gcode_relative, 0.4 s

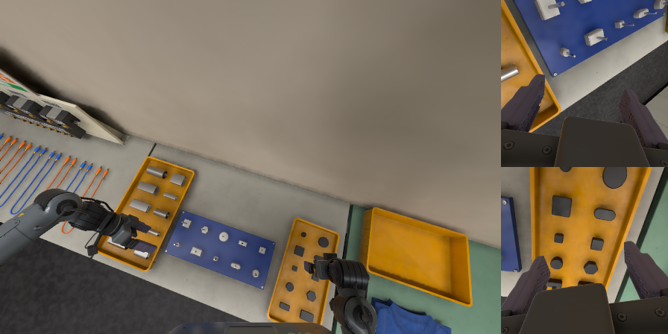R 140 -250 173, 0 0 -100, 0 -100 0, 94. L 230 364 198, -28 -47 -84, -65 -56 52, 94. Base. Head 0 69. Camera 216 0 941, 36 0 -93, 0 -100 0

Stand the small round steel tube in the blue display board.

T2 G91 G1 X1.9 Y10.6 Z-45.9 A10.4 B-2.8 C-12.7 S66.0
